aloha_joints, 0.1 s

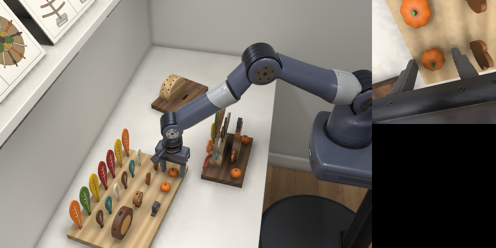R joints -19 74 50 -1 56 117, 632 196 44, 0 -1 -100, 99 -12 1, 60. Torso joints 577. Base. Camera 374 1053 1096, 17 -71 -68, -97 -23 0
[-0.332, 1.290, 0.879, -0.011, 0.969, 2.035, 0.55, 0.577, 0.000, 0.000, 0.000]

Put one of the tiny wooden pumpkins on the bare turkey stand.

[-0.333, 1.291, 0.877, -0.012, 0.972, 2.036, 0.19, 0.577, 0.000, 0.000, 0.001]
